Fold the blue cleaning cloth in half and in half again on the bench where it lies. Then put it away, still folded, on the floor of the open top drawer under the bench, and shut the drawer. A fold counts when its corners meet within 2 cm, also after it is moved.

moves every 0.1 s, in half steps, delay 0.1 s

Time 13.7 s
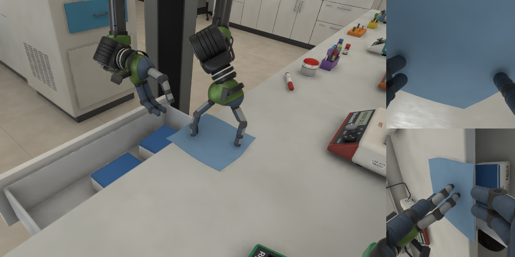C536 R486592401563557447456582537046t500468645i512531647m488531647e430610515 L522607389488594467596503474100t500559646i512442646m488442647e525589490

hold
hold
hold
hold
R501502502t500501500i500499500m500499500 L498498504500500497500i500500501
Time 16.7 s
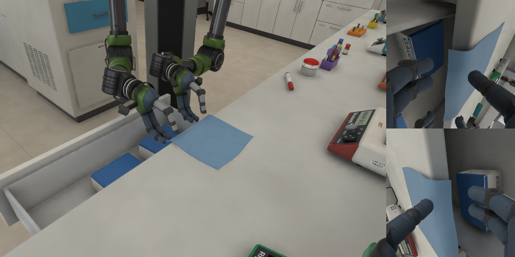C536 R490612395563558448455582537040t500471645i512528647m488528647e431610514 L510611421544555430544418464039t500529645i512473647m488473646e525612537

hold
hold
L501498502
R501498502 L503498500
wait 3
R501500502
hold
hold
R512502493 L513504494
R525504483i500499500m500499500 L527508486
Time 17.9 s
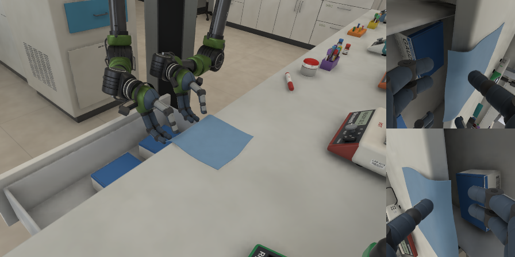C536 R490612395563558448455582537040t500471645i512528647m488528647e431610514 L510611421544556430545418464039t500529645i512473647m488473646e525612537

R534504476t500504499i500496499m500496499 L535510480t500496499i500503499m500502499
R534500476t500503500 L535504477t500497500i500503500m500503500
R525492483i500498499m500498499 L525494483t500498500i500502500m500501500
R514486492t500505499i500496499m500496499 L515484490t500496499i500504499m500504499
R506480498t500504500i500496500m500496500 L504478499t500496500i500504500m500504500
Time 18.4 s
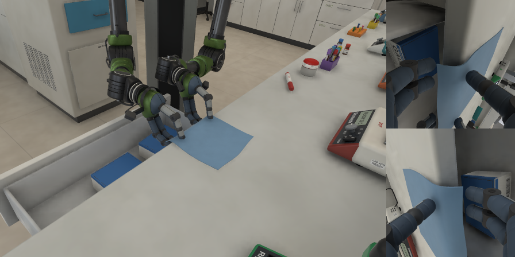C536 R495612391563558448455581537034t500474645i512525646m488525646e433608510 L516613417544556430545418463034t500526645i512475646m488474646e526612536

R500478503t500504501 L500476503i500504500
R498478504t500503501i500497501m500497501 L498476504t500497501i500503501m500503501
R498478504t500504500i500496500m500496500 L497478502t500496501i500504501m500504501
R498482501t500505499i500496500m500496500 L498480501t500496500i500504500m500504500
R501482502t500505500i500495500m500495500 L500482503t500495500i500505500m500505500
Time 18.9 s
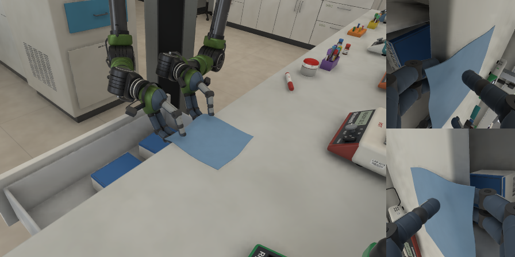C536 R496609391563558448455582537023t500480646i512520646m488520646e434608509 L516609417544556430545418463025t500521646i512480647m488479647e526612535

R501486502t500505500i500496500m500496500 L501488502t500494500i500506500m500505500
Rt500504500i500496500m500496500 L501492502i500501500m500505500
R500496503t500505500i500501500m500501500 L500496500t500495500m500505500
R501502504t500505500i500501500m500501500 L498500501t500495500m500505500
R501504507t500505500 L496504501t500495500m500505500
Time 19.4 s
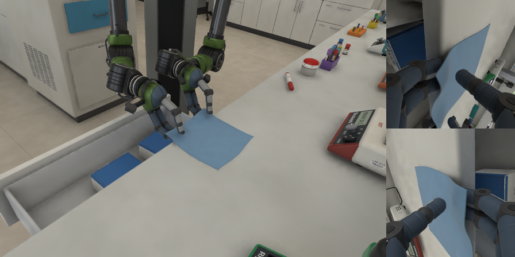C536 R496606391563558448455582537012t500487645i512516647m488516647e434608508 L516606417544556430545418463013t500514646i512482647m488486647e525612535

Rt500505500 L496504501t500495500m500505500
R501502507t500505500 L496504501t500495500m500505500
Rt500505500 Lt500494500m500505500
Rt500505500 Lt500494500m500506500
Rt500503500 Lt500495500m500506500
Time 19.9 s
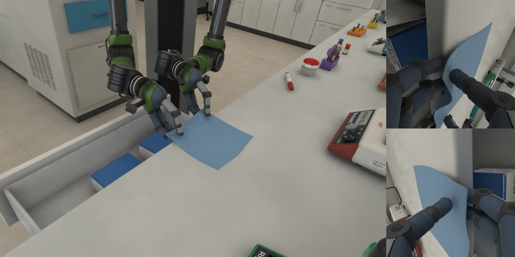C536 R496607392563558448455582537005t500494645i512517647m488517647e433608509 L515607416544556430545418464002t500506646i512482647m488493647e525612534

Rt500503498i500497499m500496499 L501498502m500507499
Rt500502500i500497500m500497500 Lt500494497i500505499m500506497
Ri500496500m500495500 Lt500490495i500508498m500509496
Ri500496500m500496500 Lt500487493i500510497m500511494
Ri500496500m500495500 Lt500489495i500507498m500511495
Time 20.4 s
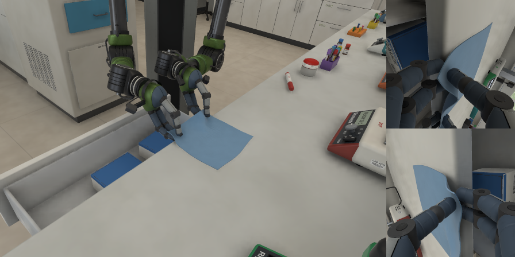C536 R496607392563558448455582537000t500498645i512514646m488514646e433608509 L515607416544556430545418463000t500504646i512485646m488493648e525612534

Ri500496500m500495500 Lt500493497i500503499m500508497
Ri500495500m500499500
Ri500495500
R503496500t500503499i500498499m500497499 L503498500
R509486495507498509500t500507497i500495498m500494498 L508488497507500509500
R515470490516498520500 L514476492516500520500
R523458484524498530500m500494498 L520464487524500530500
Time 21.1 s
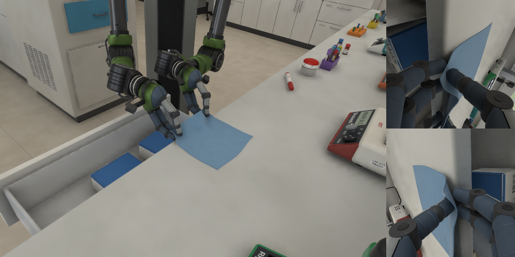C536 R496607392563559449454581537000t500499646i512512647m488512647e434608509 L515607416544557430545419463000t500503646i512487646m488493648e525612534

R529450479527500535500 L525458483527500535500
R530454476529502536500t500505497 L529456479529500536500m500509496
R528454478530502538500t500506496i500493497m500493497 L529456479530500538500t500492496i500504499
R527456479529502536500t500507496m500492497 L528456480529500536500t500494498i500502500m500508497
R525460480527502535500t500508496i500492497m500492497 L526458482526500533500
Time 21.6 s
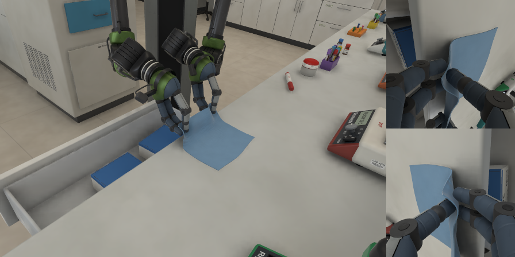C536 R501600388548579462438561550000t500500645i512511647m488511647e440600494 L520600413529577443562439450000t500503646i512487646m488493648e523609524

R517470486520502525500t500509496i500492497m500491497 L518468488519502524500t500494497
R511482494 Li500502499
L504492499
L500496503501500502500
hold
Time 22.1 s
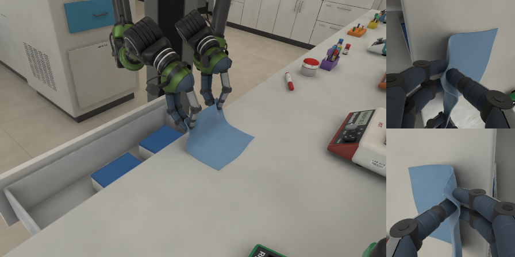C536 R504595385534590473431543557000t500500645i512511647m488511647e447592483 L523595410516587453569456443000t500503646i512487646m488493648e523605514

hold
R519488485507498509500 L519488485507500509500
R539478469515498519500 L538478470516500520500
R559478456520500525500 L559476456522500528500
R567490449518500526500 L569488448525500531500
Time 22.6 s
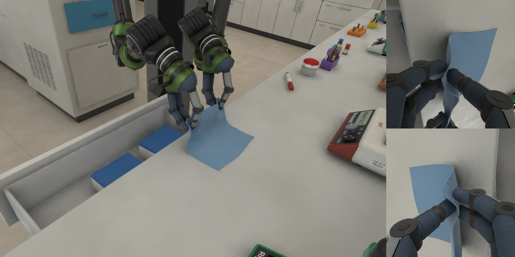C536 R506594384531592476429539558000t500500645i512511647m488511647e449588480 L525594409513589456571461442000t500503646i512487646m488493648e524603510

R567510452515500522500 L570508450522500528500
R562524456510500515500 L564526455517500522500t500493497i500502499m500509496
R551540465 L553540461511500514500
R540550471 L542550469i500503499
R528554478 L531552475i500502500m500508497
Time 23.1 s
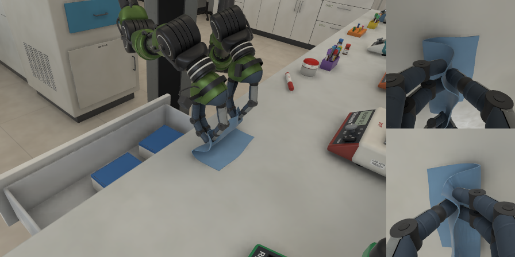C536 R518596374517598486424522561000t500500645i512511647m488511647e460569468 L537596399497595470576483437000t500503646i512487646m488493648e531596497

R519550485 L520550484
R512534493 L512534493i500502499
hold
hold
R497502502 Lt500494497
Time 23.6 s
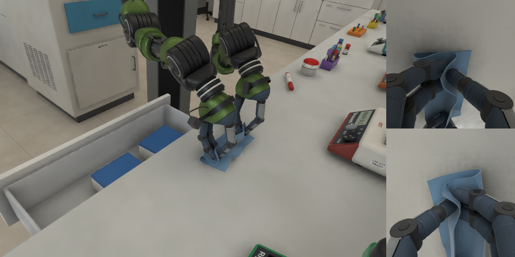C536 R523605370517598486424522562000t500500645i512511647m488510647e462565466 L542605395495595470576484437000t500503646i512487646m488493648e534597498

hold
hold
R497480502 L498480501
R497458502 L498460501
R494436505 L494438505
R489422509 L487426510
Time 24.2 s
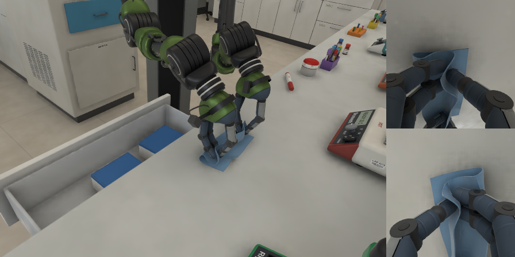C536 R523603370517598486424522562000t500500645i512510647m488511647e462564466 L542603395495595470576484437000t500503646i512487646m488493648e534596497

R478420517 L476426519
R469426525 L465432527
R455444536 L456450538
R447466542 L448472544
R447494542 L451500541
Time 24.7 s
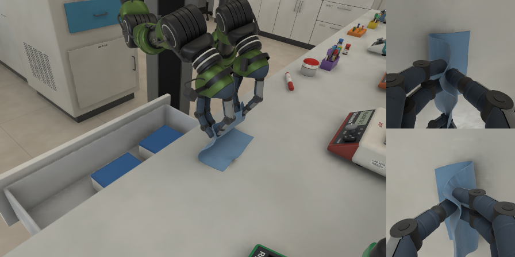C536 R519589373517597486424523561000t500500645i512510647m488511647e461566467 L537590398496595470576484437000t500503646i512487646m488493648e531593494

R456516535 L460518534
R471520525 L473520521
R486514514
hold
hold
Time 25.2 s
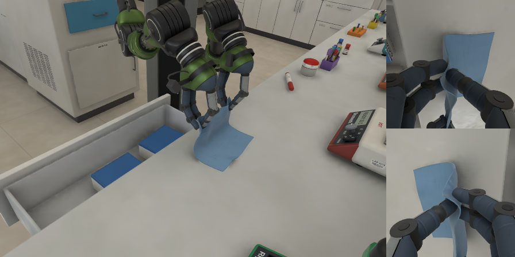C536 R511590379517597486424523561000t500500645i512510647m488511647e457575471 L530591404496595470576484437000t500503646i512487646m488493648e528596498

L500498503
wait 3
R498498501
hold
hold
R508510494 L509512495
R519522485 L517524489
R529530479 L528532480
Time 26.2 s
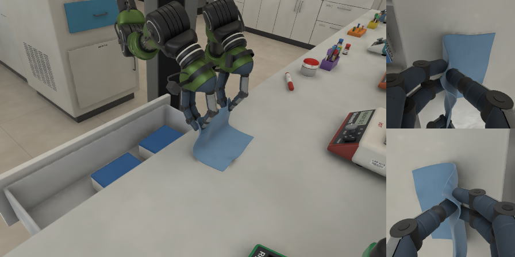C536 R511591379517598486424522562000t500500645i512510647m488511647e456575471 L530592404496595470576484437000t500503646i512487646m488493648e528596498

R533532477 L531534478
R531532478 L531534478
R526534482 L525534483
R519534485 L518532488
R513530490 L514530492
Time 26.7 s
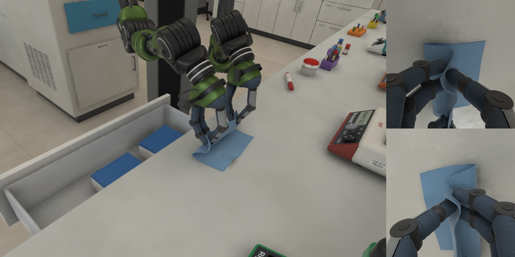C536 R517598374517598486424522562000t500500645i512510647m488511647e459571469 L536599399495595470576484437000t500503646i512487646m488493648e531597499

R506522495 L506522495
hold
hold
hold
hold
L500498503
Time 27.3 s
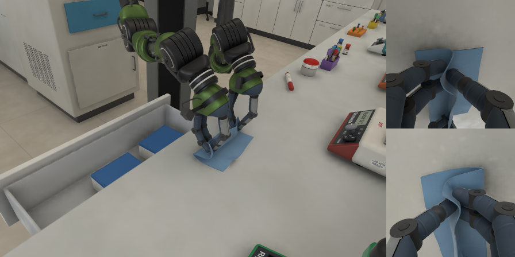C536 R519602373517598486424522562000t500500645i512510647m488511647e460570468 L537603398495595470576484437000t500503646i512487646m488493648e532598500

hold
R501498502t500500498i500498498m500497498 L503498500t500501499i500498500m500502498
R504498499t500485500i500508499m500508499 L504498499t500514500i500491501m500490499
R506496498t500480500i500515500m500515500 L505496496t500517499i500487500m500485498
R508496497t500475501i500516501m500516500 L505496496t500522500i500489500m500481499
R508494497t500484501i500510501m500510501 L506496495t500514500i500493500m500487500
R508494497m500504500 L509496495
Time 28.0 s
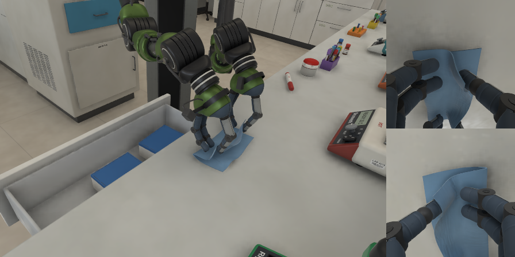C536 R520602372517598486424522562023t500481645i512522646m488522647e461568468 L538603398495595470576484437023t500519645i512477646m488481646e532597499

R506492495 L509492495
R508492494t500499500 L509490495
R508490494498500497500 L509488493
R511486494496500495500 L511488491
R511484494495500494500 L511484491
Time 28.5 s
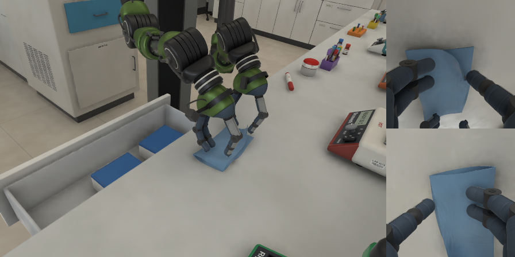C536 R521601370517597486424522562036t500473646i512526647m488526647e462565467 L540602396495595470576484437036t500527646i512474646m488474647e533596498

R512480493494500492500 L512480493
R512474493494500492500 L512472493
R509466493494500492500 L512466493
R506456495494500492500 L508456494
R503452498494500492500 L505452496
